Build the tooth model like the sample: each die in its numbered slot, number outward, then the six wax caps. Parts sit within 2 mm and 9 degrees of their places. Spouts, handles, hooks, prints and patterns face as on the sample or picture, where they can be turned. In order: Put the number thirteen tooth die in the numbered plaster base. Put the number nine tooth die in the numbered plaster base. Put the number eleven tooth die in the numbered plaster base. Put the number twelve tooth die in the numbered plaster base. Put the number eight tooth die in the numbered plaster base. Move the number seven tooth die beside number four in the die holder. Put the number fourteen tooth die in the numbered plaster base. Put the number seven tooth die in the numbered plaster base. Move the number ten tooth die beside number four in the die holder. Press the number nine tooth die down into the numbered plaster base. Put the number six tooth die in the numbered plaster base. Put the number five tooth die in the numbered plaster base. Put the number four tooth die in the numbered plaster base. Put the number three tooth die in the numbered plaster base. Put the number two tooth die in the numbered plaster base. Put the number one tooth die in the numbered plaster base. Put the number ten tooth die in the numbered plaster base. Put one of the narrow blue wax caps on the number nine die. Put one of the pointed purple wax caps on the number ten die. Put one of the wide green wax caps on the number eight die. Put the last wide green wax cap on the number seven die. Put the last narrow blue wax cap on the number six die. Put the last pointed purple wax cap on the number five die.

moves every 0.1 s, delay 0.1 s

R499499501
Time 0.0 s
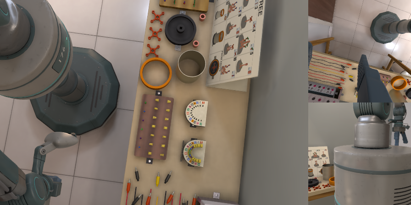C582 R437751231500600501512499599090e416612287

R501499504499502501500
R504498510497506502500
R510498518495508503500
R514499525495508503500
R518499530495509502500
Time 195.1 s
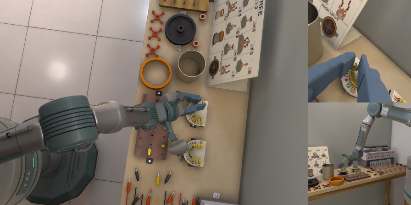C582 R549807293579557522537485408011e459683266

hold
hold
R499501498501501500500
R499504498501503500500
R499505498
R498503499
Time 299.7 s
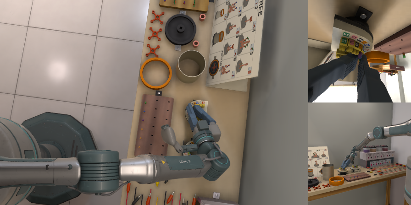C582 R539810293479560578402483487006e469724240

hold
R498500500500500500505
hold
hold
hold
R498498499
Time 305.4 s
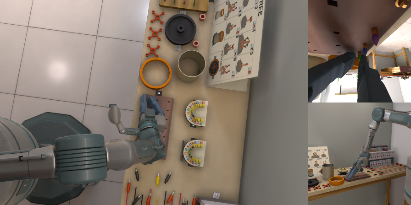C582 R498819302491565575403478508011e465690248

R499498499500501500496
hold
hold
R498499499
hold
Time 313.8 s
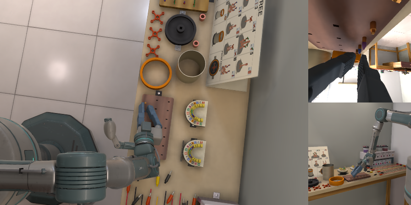C582 R497815294496556582402482508011e465689239

hold
hold
R499502500
R499505500
R499506500
R499505499
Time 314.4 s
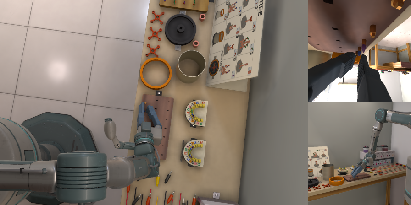C582 R497817294496557582402482508011e466691239

R499503499
R500501500
R500500500
hold
hold
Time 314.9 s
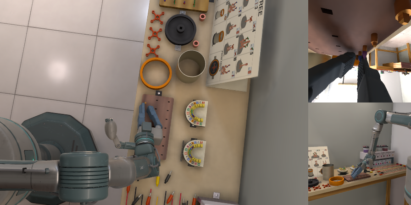C582 R497819294496557582402482508011e466693239

R499498499500500500496
hold
hold
hold
hold
hold
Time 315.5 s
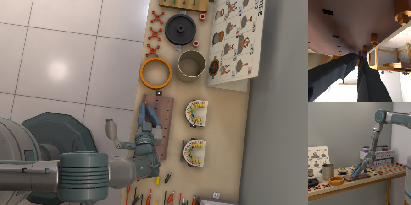C582 R497819293496557582402482508006e466693239

hold
hold
R499498499
R499496499
R499494499
R499491499
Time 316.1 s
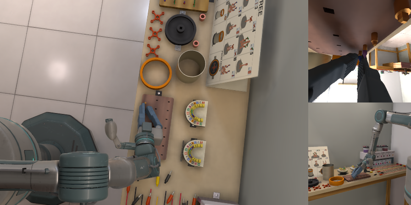C582 R497818293496557582402482508006e466692239

R501488500500503500500
R506484500499506500500
R514481500499509500500
R523481501500510499500
R533482501500511499500
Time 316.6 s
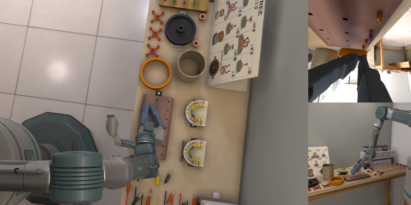C582 R502811293505558582403482518006e464686239

R541484500500512499500
R545487500499512499500
R546490501499511499500
R546493501500511499500
R544496500500512499500
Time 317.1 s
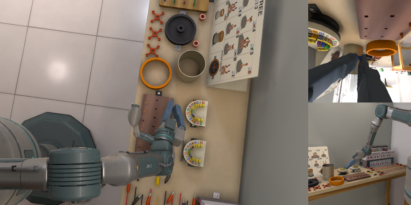C582 R525804295522558578409483538006e463683241

R539499499499512499500
R531502499499512499500
R521505500500511499500
R513506500500510499500
R506504499499506499500
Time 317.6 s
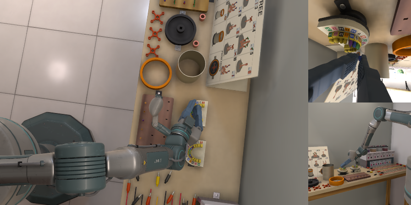C582 R543806295538559572419484556006e465688244

R501501499
R499499499500501499500
R498499499
hold
hold
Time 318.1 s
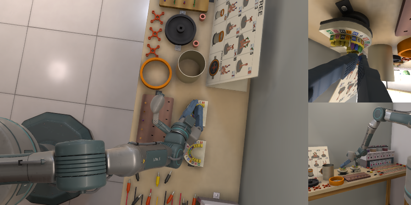C582 R544807295541559570421485559006e465689245

R499499500
R499500500
R499502500
R498503499
R498502499
R499501499
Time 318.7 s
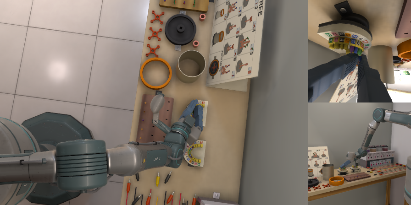C582 R544808295541559570421485559006e465690245

R499501499
R499501499
R499501499
R498501500
hold
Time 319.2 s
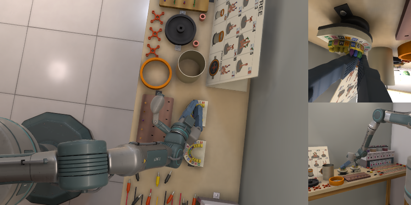C582 R544810295541559570421485559006e466691245

hold
R499500499500499500505
hold
hold
hold
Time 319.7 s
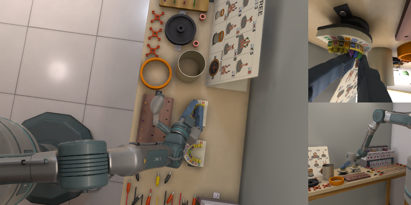C582 R544810295541559570420485559011e466692245

R499499499
R498498499
R498496499
R498493500
R498489500
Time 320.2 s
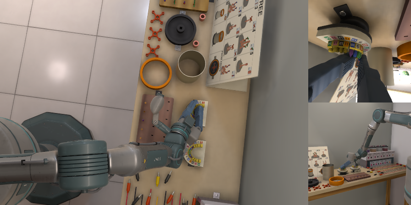C582 R544810295541559570421485559011e466691245

R497488500500501501500
R496490500
R493494502500500501500
R491496504500500501500
R492498503500500501500
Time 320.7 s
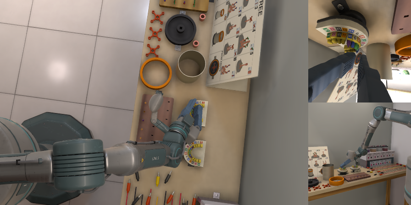C582 R542806296540559570421484560011e464687246

R495501502
R498503500
R499503500
R499503499
R499503499
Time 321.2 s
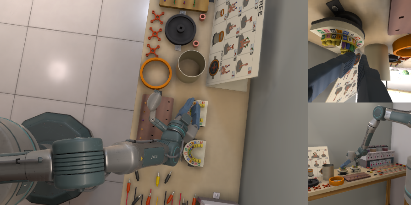C582 R541807297540560569421483560010e464687246

hold
hold
R498499500
R497497500500499501500
R493493499500495501500
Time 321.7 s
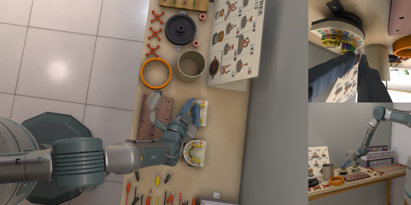C582 R541807297540560569421483559011e464687246

R487489497501491500500
R478490494501490500500
R469493492501489500500
R462497491501488500500
R457500490501488500500
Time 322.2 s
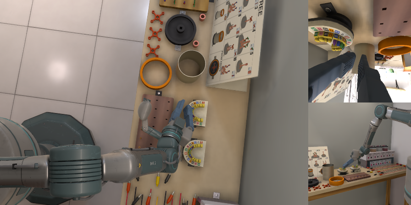C582 R530804294528559576412483545011e463684243

R453503489501489500500
R452505489501488500500
R454509490501488501500
R458512490501488501500
R464515492501488501500
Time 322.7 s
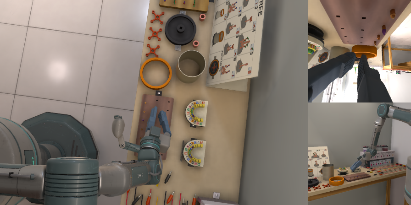C582 R506807288511558581405482525011e462681236

R472516493501489501500
R482516496500491500500
R491512498500492500500
R495507499
hold
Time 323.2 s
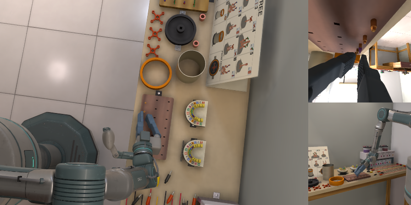C582 R496815285496557582402481508011e465688233

hold
hold
R499502500
R499505500
R499506500
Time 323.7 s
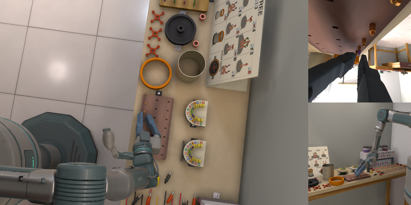C582 R496816285496557582402481508011e465689233

R500504500
R500503500
R500502500
hold
hold
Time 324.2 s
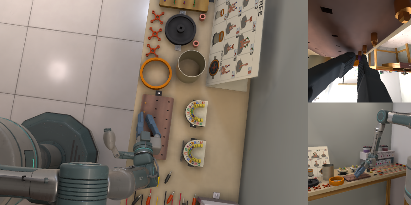C582 R496819285496557582402481508011e466692233

R499499499500500500496
hold
hold
hold
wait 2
R499497500
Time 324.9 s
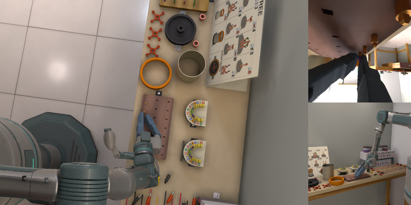C582 R496819285496557582402481508006e466692233

R499496499
R499494499
R499492499
R502487500500505499500
R507483502500510499500
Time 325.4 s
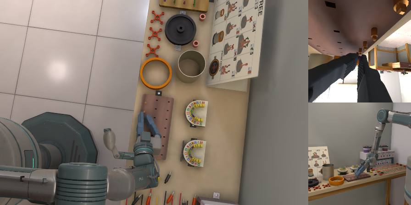C582 R496816285497557582402481509006e466691233

R516481504500514500500
R527481506500516500500
R537482508500517499500
R545484509500517499500
R549487509500517499500
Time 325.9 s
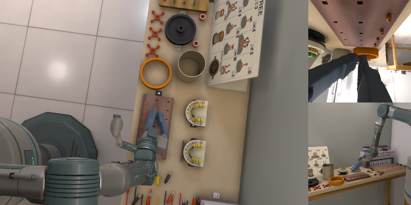C582 R510807288520557579408482536006e463682236

R550490509500517499500
R549493508500518499500
R547496508499518498500
R542499507499517498500
R534502506500517499500
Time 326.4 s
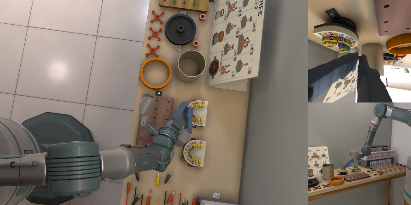C582 R537804294544558568424484563006e463682244

R523505503500516499500
R514506502499514498500
R506503500499509499500
R500501499
hold
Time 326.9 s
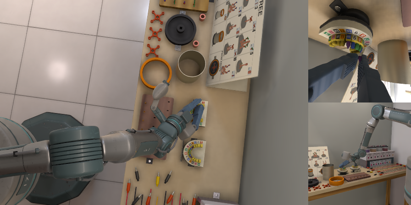C582 R547807296559558556440485579006e463685252

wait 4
R498499500
hold
hold
hold
R499499499500500499500
R500500499
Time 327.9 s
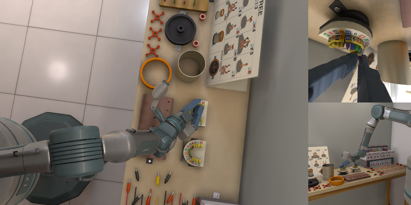C582 R546807296559558556440485579006e463686252

R499501499
R499502500
R498502499
R498501499
R499501499
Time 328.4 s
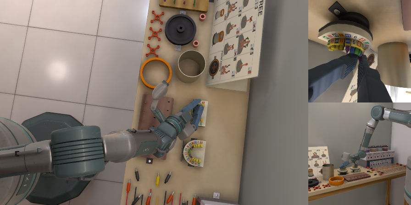C582 R547809296560558556440485579006e464687252

hold
R499501499
R499501499
hold
hold
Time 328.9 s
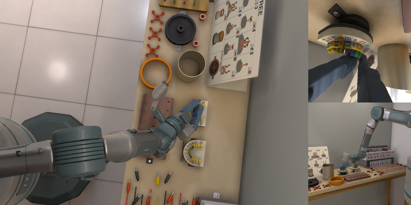C582 R547810296560557556440485579006e464688252

R498500499500500500505
hold
hold
hold
hold
R498497499
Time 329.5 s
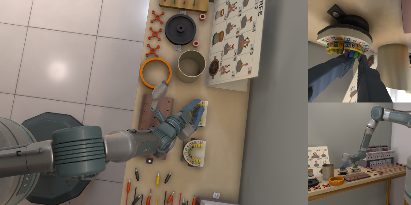C582 R546810296560557556440485579011e464688252

R498494500
R498490500
R497488500500500501500
R497488501500500502500
R496491502500500502500
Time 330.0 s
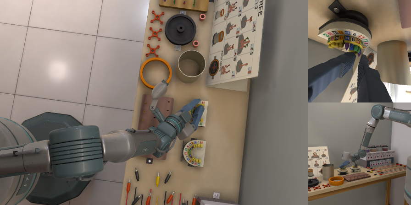C582 R546807296559558556440485579011e463686252

R493494505500500502500
R493497505500500502500
R495500503
R497502500
R498503499
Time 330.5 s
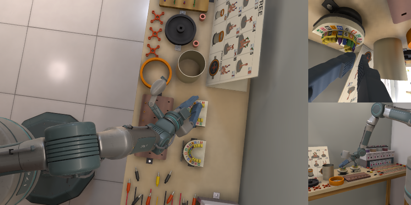C582 R544806298557560556441483579011e462683254

R499503499
R499503499
R499503499
hold
hold
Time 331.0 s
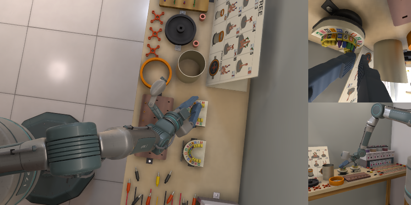C582 R544807298558560556441484579010e462684254

R498500499
R498497500
R498493500
R499489500499500500500
R499488498494502500500
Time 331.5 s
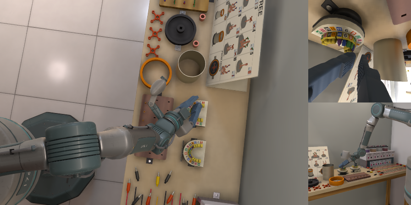C582 R544806298557560556441483579011e462683254

R500488498489504500500
R501487499485506501500
R502489499483506502540
R502491499483506504540
R502492499484506507540
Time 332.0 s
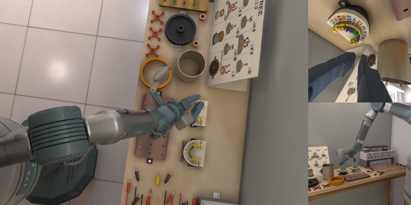C582 R545800297560572535448502585015e456674260

R501493500486505510540
R501494501487505512520
R501496500489504514500
R500497502493503516500
R499497503497502517500
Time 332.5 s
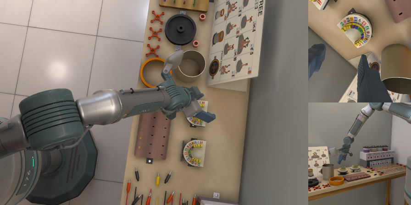C582 R546798298545589511453513587070e453672268

R499496502499501518500
R499498501501500518500
R499498502504499518500
R498498501506498516500
R497497500506498513500
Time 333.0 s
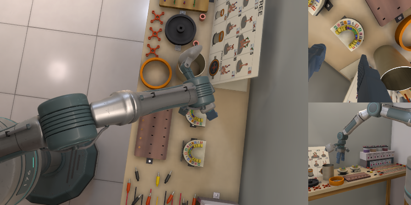C582 R547797300516598511452498588070e459683267

R497497499503499507500
hold
R497498499500500500500
R498499499
hold
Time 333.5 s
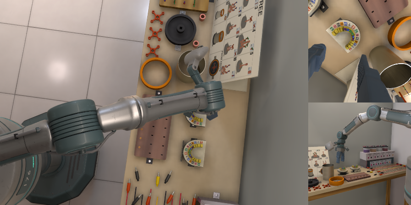C582 R546796300504599516451488586070e461689265

hold
hold
R499498498
hold
hold
hold
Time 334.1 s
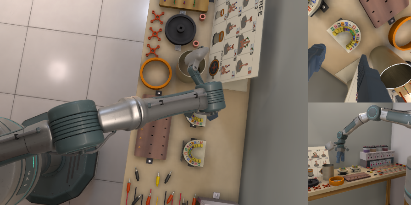C582 R546797300504599516451488586070e461690265

hold
hold
hold
hold
hold
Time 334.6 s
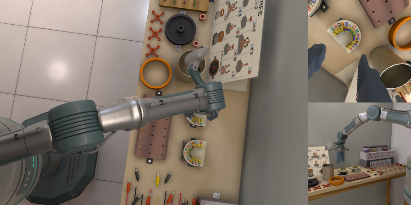C582 R546797300504599516451488586070e461690265

hold
hold
hold
hold
hold
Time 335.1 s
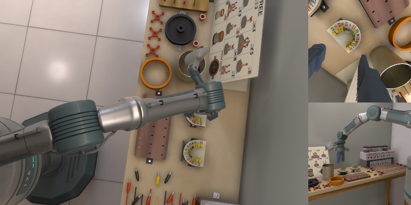C582 R546797300504599516451488586070e461690265

done
